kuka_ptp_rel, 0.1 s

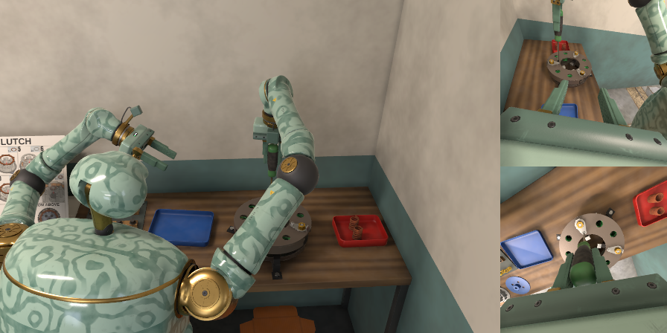R joints 149 29 -119 63 -100 125 -23, 611 -263 267, 2 0 -100, 12 -99 0, 29. L joints 96 35 -46 108 -90 78 142, 494 10 285, 0 -91 -42, -100 0 0, 52. Torso joints 169. Base. Camera -515 -482 991, 81 21 -55, 26 -97 2

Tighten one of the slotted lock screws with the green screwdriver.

R: PTP_REL {A1 -0.05, A2 -0.07, A3 -0.02, A4 -0.12, A5 0.01, A6 0.00, A7 -0.05}
R: GRIP(0.0)
L: PTP_REL {A1 -0.02, A2 0.00, A3 -0.01, A4 -0.07, A5 0.02, A6 0.02, A7 -0.08}
